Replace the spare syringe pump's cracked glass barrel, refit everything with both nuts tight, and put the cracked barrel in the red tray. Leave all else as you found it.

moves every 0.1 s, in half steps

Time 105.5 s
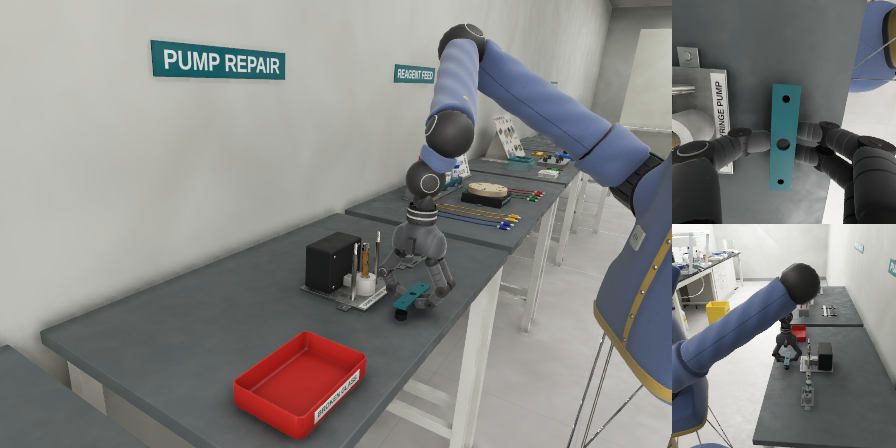C519 R547614465500600500583500445023t500476658i515521660m485521660e582482558

hold
hold
hold
hold
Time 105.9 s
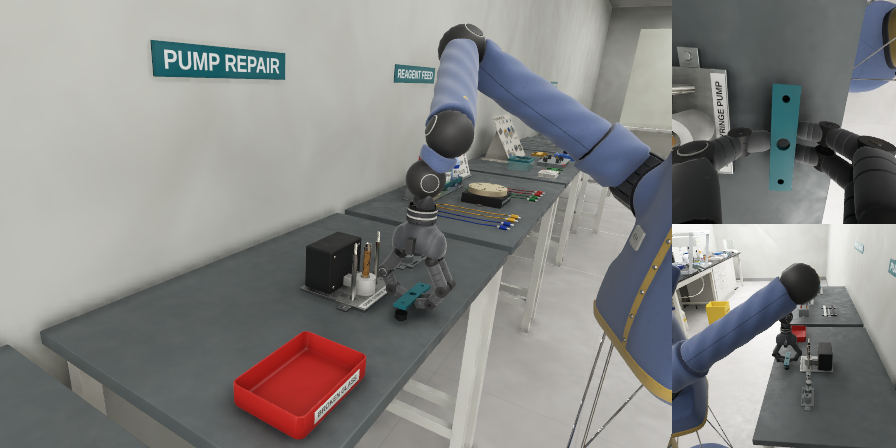C519 R547614465500600500583500445023t500476658i515521660m485521660e582482558

hold
hold
hold
hold
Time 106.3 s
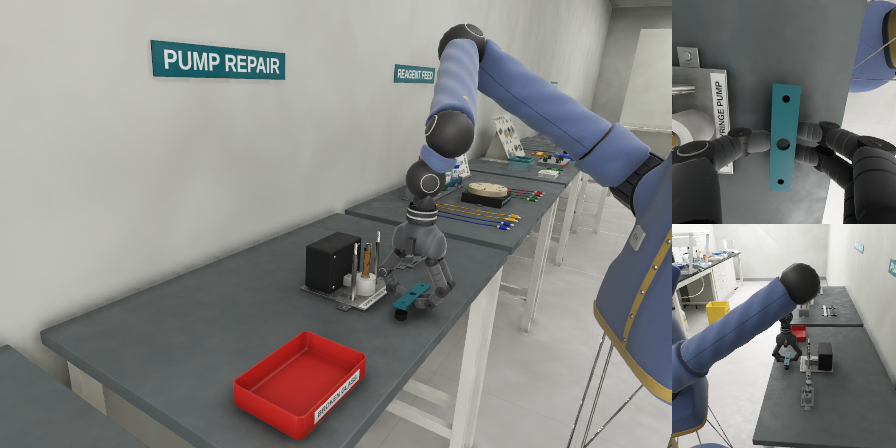C519 R547614465500600500583500445023t500476658i515521660m485521660e582482558

hold
hold
hold
hold
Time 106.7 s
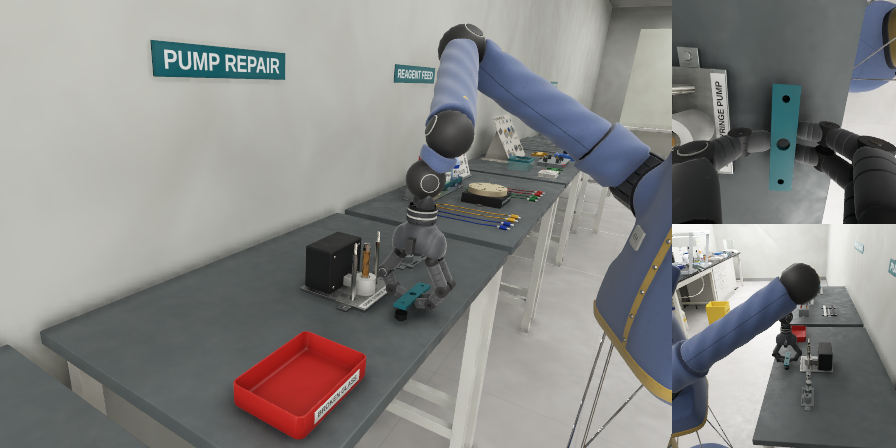C519 R547614465500600500583500445023t500476658i515521660m485521660e582482558

hold
R500504500501498498500
R499510502499498497500
R500514500
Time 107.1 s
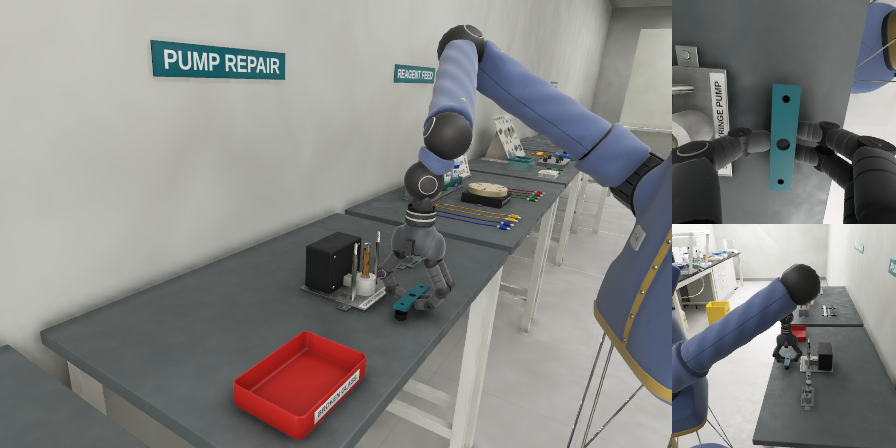C519 R547615466501600500584499446023t500476658i515521660m485521660e581483559

R503514499t500508497i500493497m500493497
R503508497t500503499i500497499m500497499
Rt500499500i500501500m500501500
R501498498t500498500i500502500m500502500
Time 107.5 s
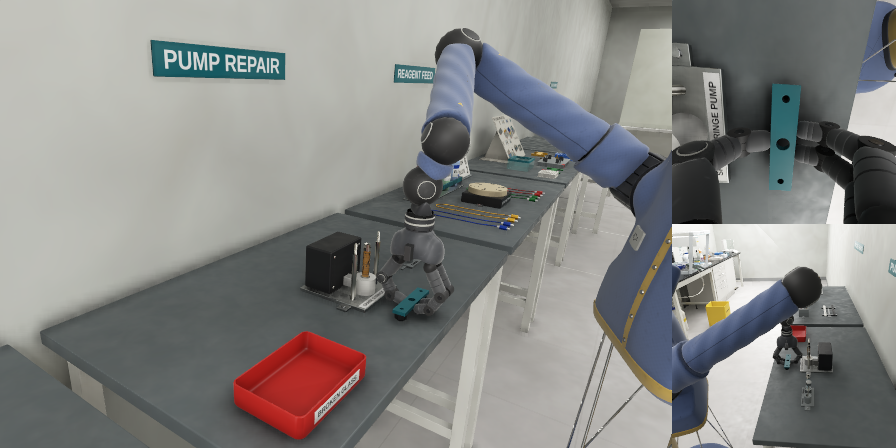C519 R547617466501600499584499446024t500475658i515522660m485522660e581484559

Rt500497500i500503500m500503500
Rt500496500i500504500m500504500
Rt500494501i500507500m500506500
Rt500496500i500505500
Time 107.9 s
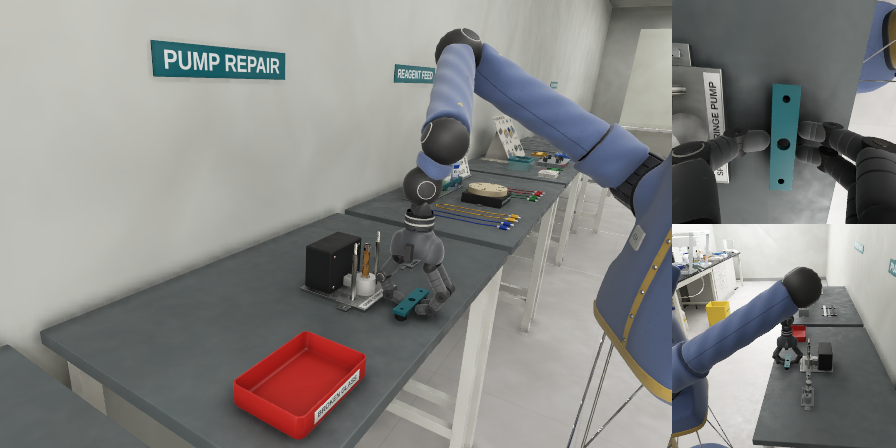C519 R547617466501600499584499446033t500471658i515526660m485526660e581484559

Rt500498500
hold
hold
hold
R501486498
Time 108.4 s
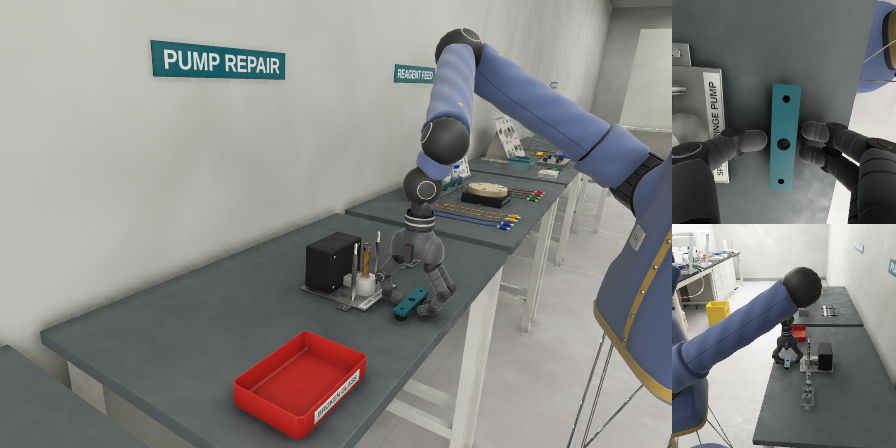C519 R547617466501600499584499446038t500469658i515529660m485529660e581484559

R501472498
R501454498
R503442499t500506500i500496500m500496500e522470504
R497428501500506504500t500507500i500495500m500495500e532460508
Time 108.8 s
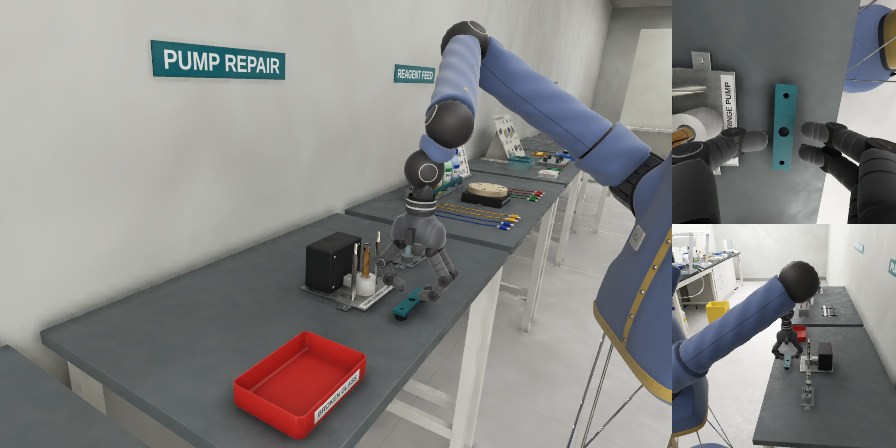C519 R547608466501600499584499445034t500471658i515528660m485528660e584480560

R491422505498512508500i500495500m500495500e536460517
R478420514495524520500t500499500i500499500m500499500
R465426524493536530500t500501499i500498499m500498499
R460438525490544535500t500500501i500498500m500498500
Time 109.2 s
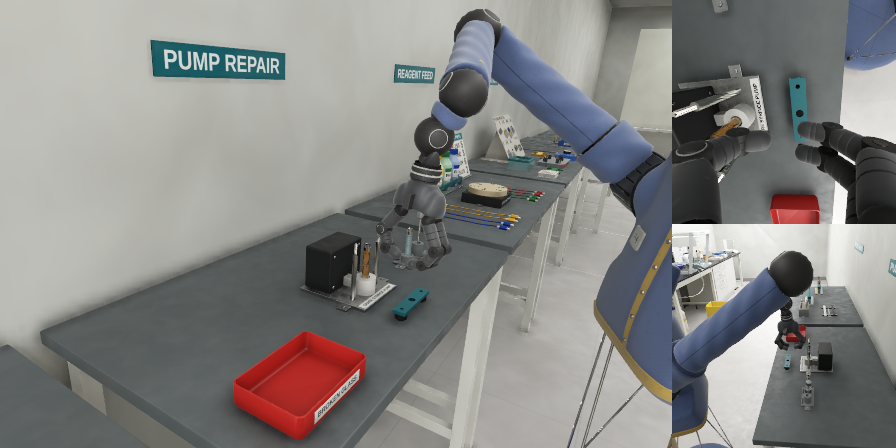C519 R541592470484599497570509429028t500474658i515524660m485524660e593472566

R457450526487544538500t500501499i500497499m500497499
R457462526482544538500t500506498i500494498m500494498e532496550
R459470527479542536500t500502499i500499500m500499500e528502548
R459476527477542536500t500505498i500497499m500496499
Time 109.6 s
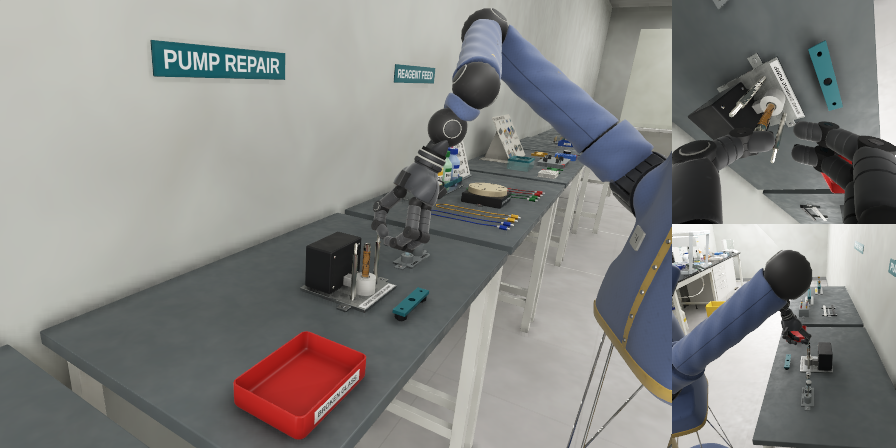C519 R531584476457590494541513410020t500478657i515520659m485520659e600470576

R457484526474540537500t500498502i500502502m500502502
R460496525473536534500m500502501
R466506522475530530500
R475514515481522522500
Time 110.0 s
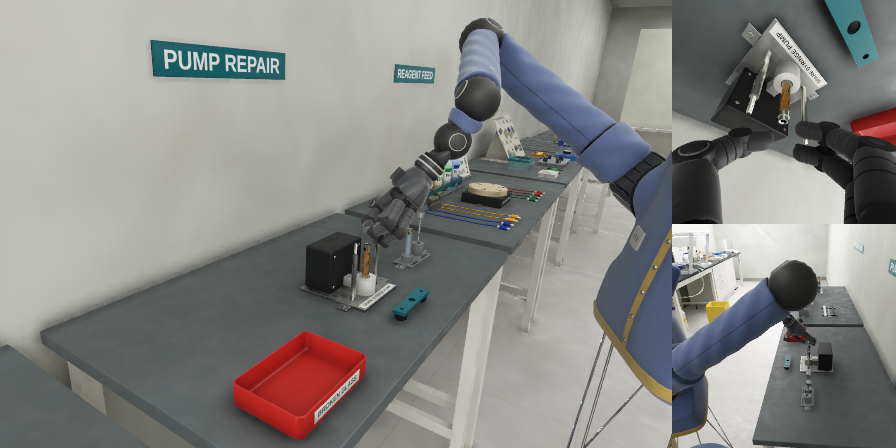C519 R522584482436577492515502401023t500476659i515522660m485522660e601475583

R489516506490510513500i500501500
R498510499e495512506
R501502498499500502500e500504504
hold
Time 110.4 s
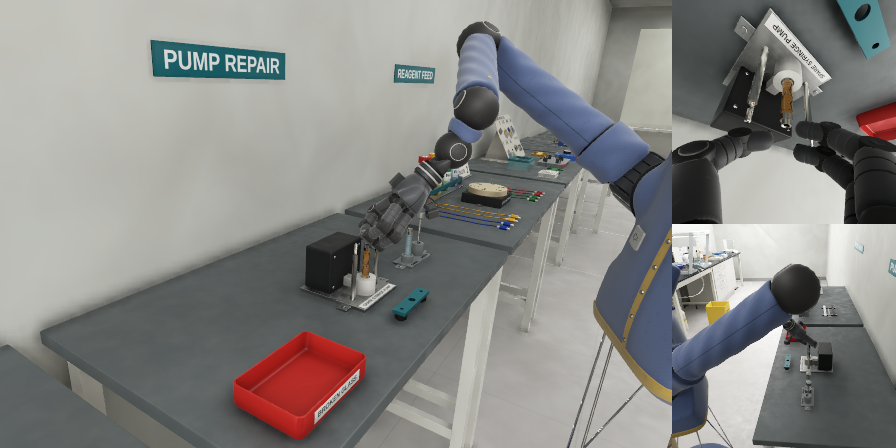C519 R521586482434574491512500401024t500476659i515522660m485522660e600477585

R503498499
hold
hold
R502508496500502500500
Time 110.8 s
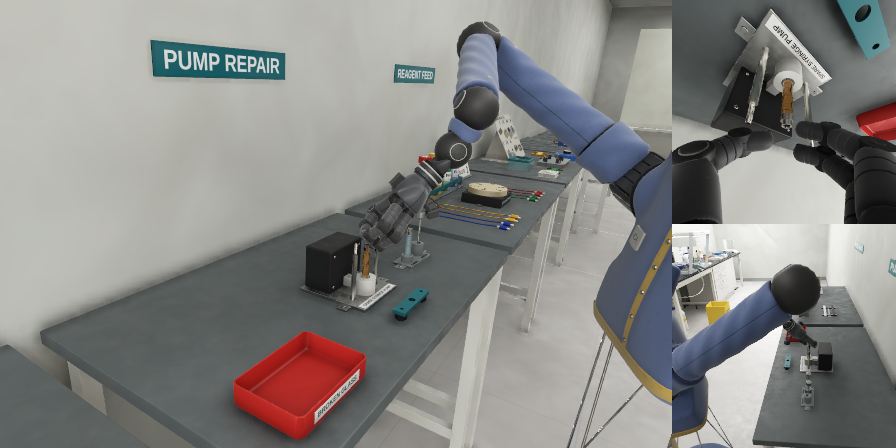C519 R521586482434574491512500401024t500476659i515522660m485522660e600477585

R500520496
R499530497
R501532498
R503534497502500501500
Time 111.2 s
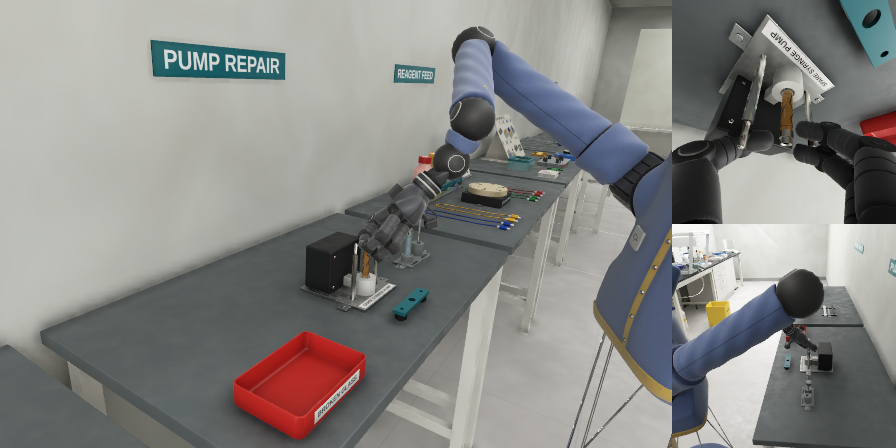C519 R521592482434574492512500401024t500476659i515523660m485522660e597480584

R503532497e483516494
R502528496
R501520498
R503510499
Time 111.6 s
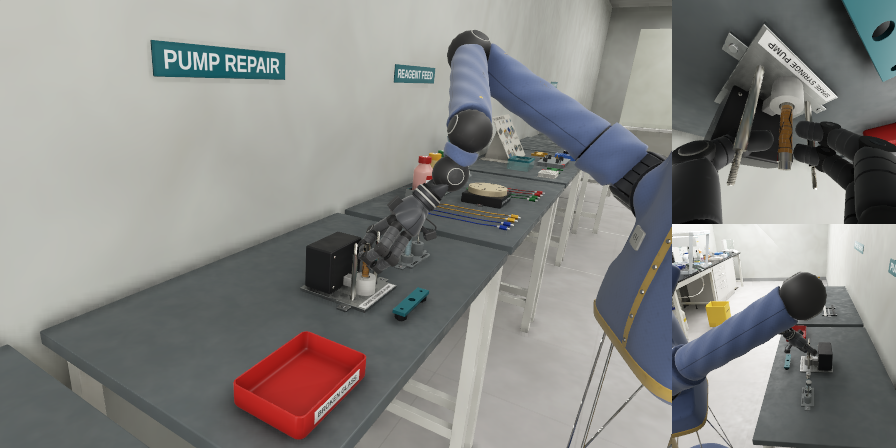C519 R521598482433574492512500401024t500476659i515523660m485522660e594483582

hold
hold
Rt500505500i500496500m500496500
Ri500495500m500495500
Rt500505500i500495500
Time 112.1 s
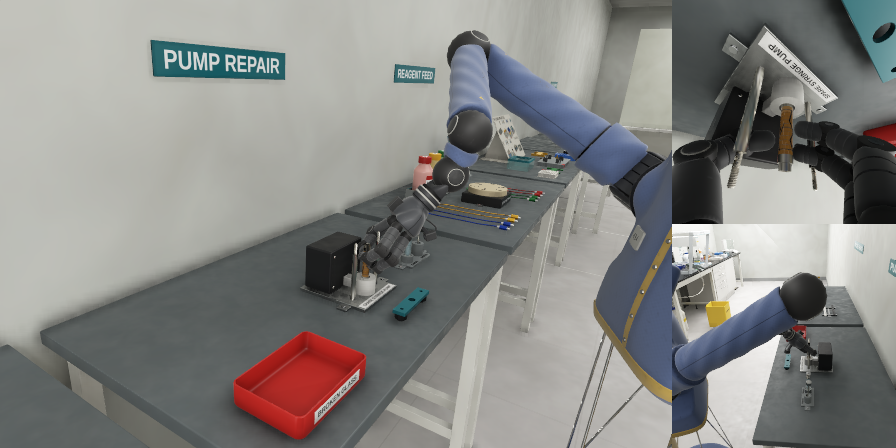C519 R521598482433574492512500401018t500479659i515520660m485520660e593483582

R501498498t500504500i500495500m500495500
Ri500495500m500495500
Rt500503500i500495500m500495500
Rt500498499i500500499m500495500
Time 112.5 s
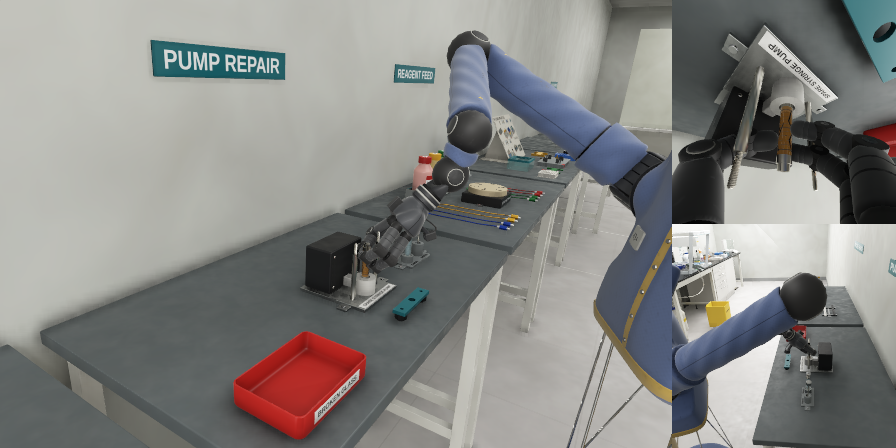C519 R521598482433574492512500401011t500482659i515516661m485515660e593483582

Rt500500499i500498499m500499500
Rt500502498i500497498m500499499
Rt500506497i500495498m500498498
Rt500507496i500494497m500496497
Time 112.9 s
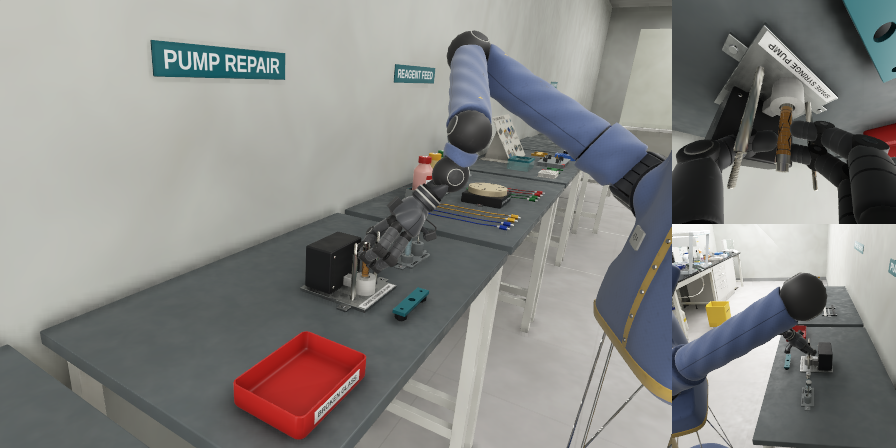C519 R521598482433574492512500401010t500482658i515516660m485513660e593483582

Rt500506497i500493497
hold
hold
R501486498
